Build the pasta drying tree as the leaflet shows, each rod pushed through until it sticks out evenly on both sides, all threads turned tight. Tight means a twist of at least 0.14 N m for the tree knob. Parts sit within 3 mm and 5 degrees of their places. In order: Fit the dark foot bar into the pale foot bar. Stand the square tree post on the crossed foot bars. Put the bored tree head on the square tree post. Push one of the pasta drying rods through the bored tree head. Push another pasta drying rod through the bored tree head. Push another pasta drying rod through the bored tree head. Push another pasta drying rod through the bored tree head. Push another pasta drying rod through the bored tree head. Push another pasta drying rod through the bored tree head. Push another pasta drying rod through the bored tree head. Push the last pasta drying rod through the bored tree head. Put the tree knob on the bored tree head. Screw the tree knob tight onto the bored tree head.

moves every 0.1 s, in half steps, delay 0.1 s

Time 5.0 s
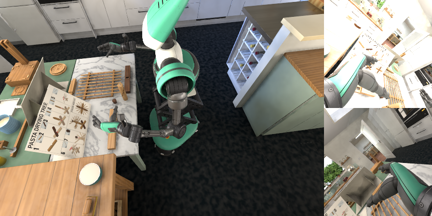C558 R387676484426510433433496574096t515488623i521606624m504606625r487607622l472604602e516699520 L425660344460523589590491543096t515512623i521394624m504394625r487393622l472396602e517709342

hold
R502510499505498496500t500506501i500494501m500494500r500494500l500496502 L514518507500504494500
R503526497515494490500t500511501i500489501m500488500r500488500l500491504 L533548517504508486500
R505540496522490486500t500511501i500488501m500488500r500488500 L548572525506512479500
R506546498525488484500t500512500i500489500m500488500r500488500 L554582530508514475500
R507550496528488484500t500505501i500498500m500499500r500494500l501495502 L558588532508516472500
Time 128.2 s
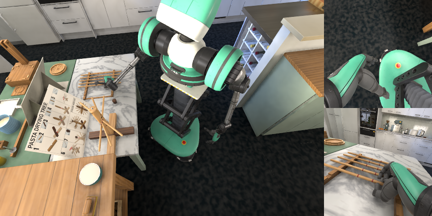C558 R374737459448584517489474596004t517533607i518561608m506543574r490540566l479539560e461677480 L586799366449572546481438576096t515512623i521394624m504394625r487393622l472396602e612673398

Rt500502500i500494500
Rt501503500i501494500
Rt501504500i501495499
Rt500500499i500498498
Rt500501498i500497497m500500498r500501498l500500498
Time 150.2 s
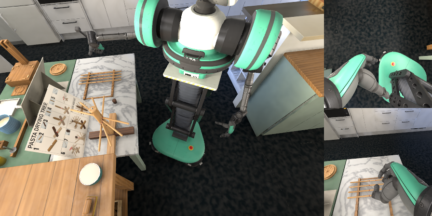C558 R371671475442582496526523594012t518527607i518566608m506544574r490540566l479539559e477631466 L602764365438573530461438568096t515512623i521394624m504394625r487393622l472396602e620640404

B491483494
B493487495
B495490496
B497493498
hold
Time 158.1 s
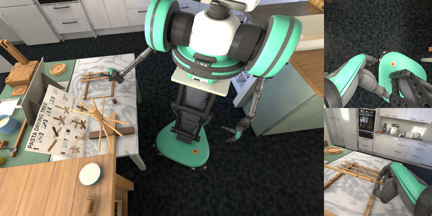C558 R395710451448584516489474596000t518534606i519554608m507544568r490541561l478540555e489638452 L615764352439573531462438569096t515512623i521394624m504394625r487393622l472396602e630640394

B524565500
B524568500
B524570499
B525570500
B525568500
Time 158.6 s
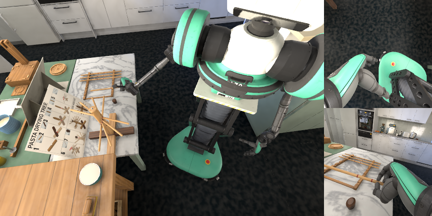C558 R422710425448584517489474596000t518534606i519554608m507544568r490541561l478540555e516639428 L641764327439572531462438569096t515512623i521394624m504394625r487393622l472396602e656640370

B524566500
B523563499
B521559499
B519554500
B517548500
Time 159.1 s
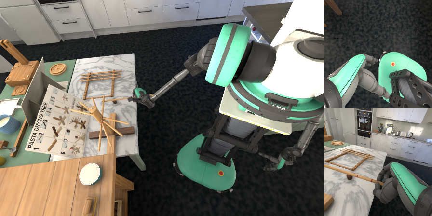C558 R448710401448583517489474596000t518534606i519554608m507544568r490541561l478540555e541639403 L667765303438572531462438569096t515512623i521394624m504394625r487393622l472396602e682640345

B515541500
R497502503 B512533500
B509524500
B505515500
B502507500
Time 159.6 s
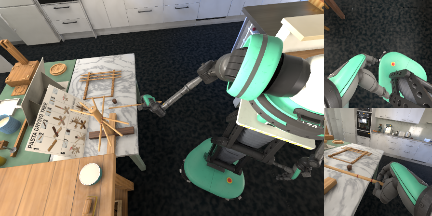C558 R462709388447583517489474596000t518534606i519554608m507544568r490541561l478540555e557638389 L680765289438572531463438569096t515512623i521394624m504394625r487393622l472396602e697640330

hold
hold
hold
hold
hold
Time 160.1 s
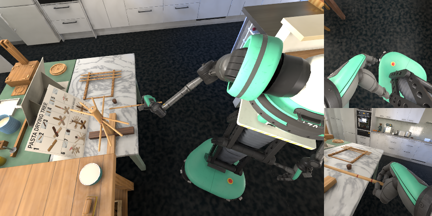C558 R462710388448584516489474596000t518534606i519554608m507544568r490541561l478540555e558638388 L681764289439573531462438569096t515512623i521394624m504394625r487393622l472396602e699640329

R523470491500504506500
R545440483499506508500
R556420473499508511500e552484519
R553416466500510513500e543486514
R541412452500510513500e529496504
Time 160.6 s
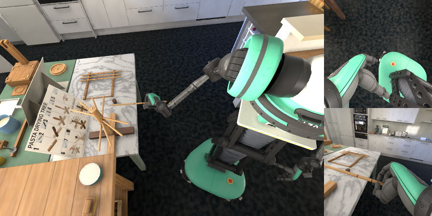C558 R470697384443580519495474596000t518534606i519554608m507544568r490541561l478540555e565636390 L681764289439573531462438569096t515512623i521394624m504394625r487393622l472396602e699640329

R527412443499508511500e516504497
R515414435499504508500e498510491
R507416431498502507500e484514487
R510422431498498501500e478510490
R517430436499492496500e479506494
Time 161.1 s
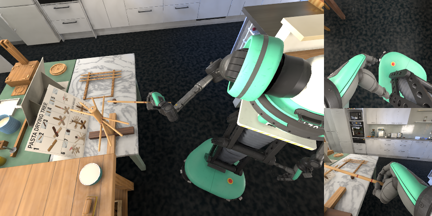C558 R475675368438576520501475597000t518534606i519554608m507544568r490541561l478540555e568637390 L681764289439572531462438569096t515512623i521394624m504394625r487393622l472396602e699640329

R523448449501486492500e490496503
R523474465499484490500e501492510
R511502483499488490500e502492509
R496522493499492493500
R488528495499494496500
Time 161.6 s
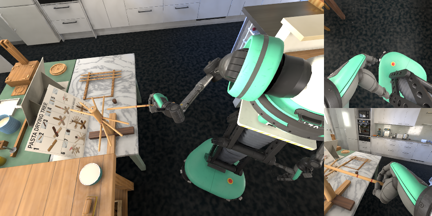C558 R479668358442580514489475596000t518534606i519554608m507544568r490541561l478540555e566637390 L681765289439572531462438569096t515512623i521394624m504394625r487393622l472396602e699640329

R486524496
R490512498500500500500
R497504500
hold
hold
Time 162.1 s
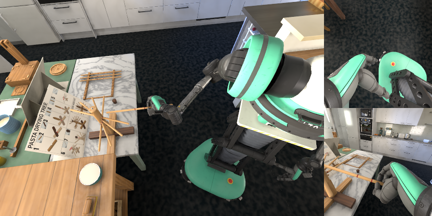C558 R477672358443581513487476596000t518534606i519554608m507544568r490541561l478540555e565638389 L681764289439572531462438569096t515512623i521394624m504394625r487393622l472396602e699640329

R500500500
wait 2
R486506496
R476512494500500497500
R474512494
R481508496
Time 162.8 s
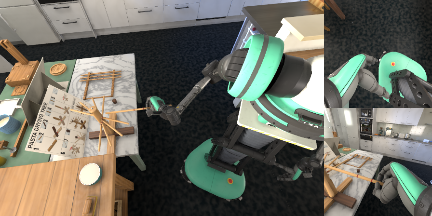C558 R475674357444582513487476596000t518534606i519554608m507544568r490541561l478540555e563639388 L681764289439572531462438569096t515512623i521394624m504394625r487393622l472396602e699640329

R490504498
hold
hold
R500500500
hold
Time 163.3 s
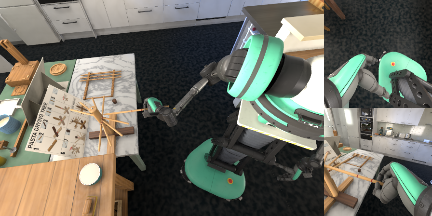C558 R472675357444582513487476596000t518534606i519554608m507544568r490541561l478540555e561640387 L681764289439572531462438569096t515512623i521394624m504394625r487393622l472396602e699640329

hold
hold
hold
R494498500500502500500
R487498498
R483498496
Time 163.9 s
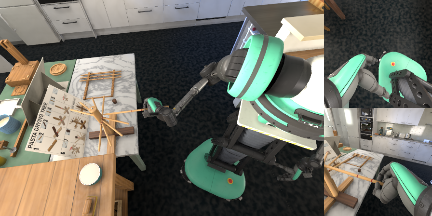C558 R472675357444582513487476596000t518534606i519554608m507544568r490541561l478540555e561640387 L681764289439572531462438569096t515512623i521394624m504394625r487393622l472396602e699640329

R483498496e482500497
R483498496
R485498497
R485500497
R489500496
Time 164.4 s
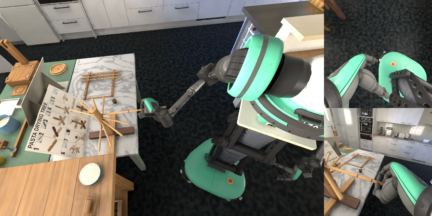C558 R468675356444582514488476596000t518534606i519554608m507544568r490541561l478540555e557641385 L681764289439572531462438569096t515512623i521394624m504394625r487393622l472396602e699640329

hold
hold
hold
R498500501
hold
hold
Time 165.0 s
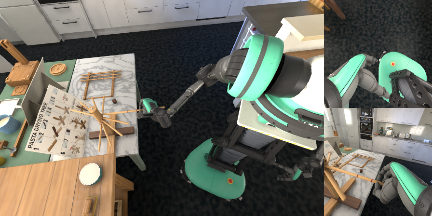C558 R466675356444582513488476596000t518534606i519554608m507544568r490541561l478540555e556641385 L681764289439572531462438569096t515512623i521394624m504394625r487393622l472396602e699640329

hold
R489498499
R472496498500500497500
R456496495500502494500
R447496493502502493500e451502479
R440496491502502493500e444500477
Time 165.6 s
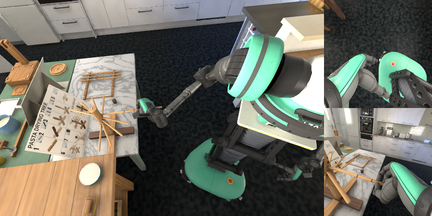C558 R461674356446583514488476596000t518534606i519554608m507544568r490541561l478540555e552642382 L681764289438572531462438569096t515512623i521394624m504394625r487393622l472396602e699640329

R436496489500500494500
R433498489
R432500487500500497500
R430500488
R433500489e449490470
